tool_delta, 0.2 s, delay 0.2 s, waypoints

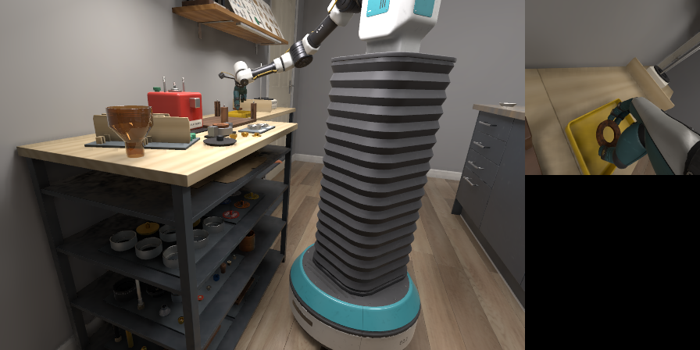R -141 127 1582, 0 100 1, -14 -1 99, 46, tips 16 16 124, 24 76 125, 6 76 125, -10 43 56, -22 42 51. Base. Camera 1025, 1 32 95, 100 -2 0

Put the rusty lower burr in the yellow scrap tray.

R501500519500500500486t503540487i498479495m499479493r500500500l501499501 B500500500
